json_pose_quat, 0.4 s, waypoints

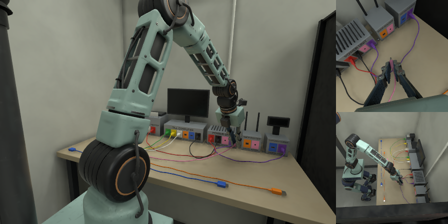R 558 -232 93, 44 -21 -87, -43 -90 0, 11. Base. Camera -218 -215 363, 91 37 -19, 38 -92 2
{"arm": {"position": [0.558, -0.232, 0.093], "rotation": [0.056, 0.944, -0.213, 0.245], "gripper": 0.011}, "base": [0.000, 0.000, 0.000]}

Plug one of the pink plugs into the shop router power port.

{"arm": {"position": [0.628, -0.320, 0.074], "rotation": [0.004, 0.967, -0.020, 0.256], "gripper": 0.000}}
